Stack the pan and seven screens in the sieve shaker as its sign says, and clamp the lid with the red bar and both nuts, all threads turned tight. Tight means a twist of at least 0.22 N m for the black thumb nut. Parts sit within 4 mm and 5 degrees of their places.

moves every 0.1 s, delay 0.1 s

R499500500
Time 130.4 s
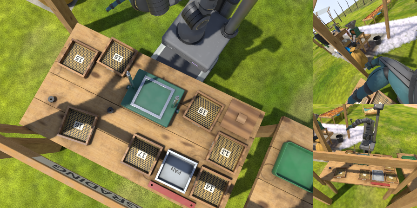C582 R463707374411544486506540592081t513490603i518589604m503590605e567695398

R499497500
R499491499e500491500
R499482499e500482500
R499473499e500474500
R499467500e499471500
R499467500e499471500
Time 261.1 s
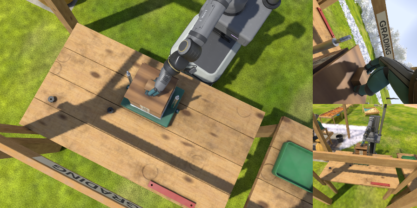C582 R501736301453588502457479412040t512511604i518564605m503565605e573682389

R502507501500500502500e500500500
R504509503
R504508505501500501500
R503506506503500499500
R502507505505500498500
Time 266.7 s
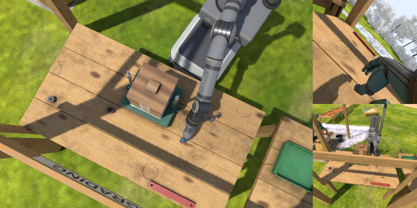C582 R542805256497600494455493411039t513514604i518565605m503565605e570731353

B532513500
B542517500
B551520499
B557523499
B561525499
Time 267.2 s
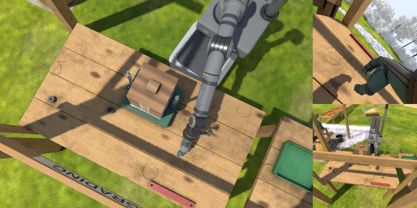C582 R537805235497600494455493411039t513514604i518565605m503565605e565731330

B563526500
B563525500
B561524499
B556522499
B549520499
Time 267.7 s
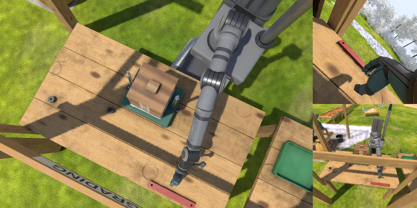C582 R529805204497600494455493411039t513514604i518565605m503565605e558731302

B541517500
B531513500
B521508500
hold
hold
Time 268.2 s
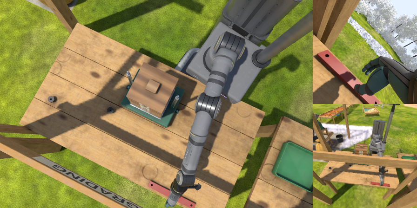C582 R524805183497600494455493411039t513514604i518565605m503565605e553731282

hold
hold
hold
hold
hold
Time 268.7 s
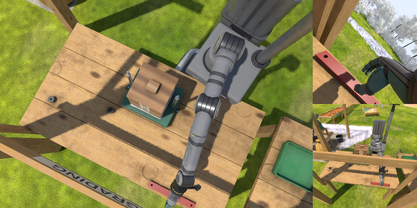C582 R524805183497600494455493411039t513514604i518565605m503565605e553731282

R500506501
R501513500
R502523500500499500500
R502529500t500502501i500497500m500497500
R502527501t500504501i500495500m500495500
R501520501t500504500i500495500m500495500
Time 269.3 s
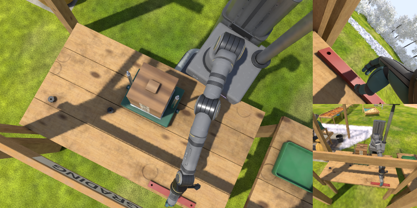C582 R524811183497600494456493411038t513514604i518565605m503565605e553737281

R500511501t500505500i500495500m500495500
Rt500505500i500495500m500495500
Ri500499500m500497500
Rt500502500i500498500m500499500
Rt500507498i500495499m500498499
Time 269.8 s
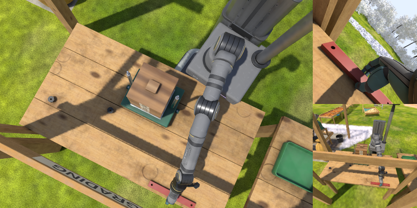C582 R525816183497600494456493411026t513520604i518558605m503559605e554741281

Rt501512497i500492498m500496499
Rt501514496i500491497m500496498
Rt501514496i499490497m500494498
R500498500
R499495501t501514497
R499488504
R498479508
R498469515
R497459522
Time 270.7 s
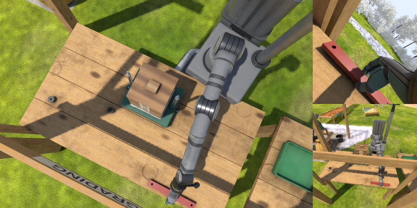C582 R525814184497600494456493411025t513520605i517558605m503558605e553737281

R496450530
R495444536
R494441541
R495439543
R495439544
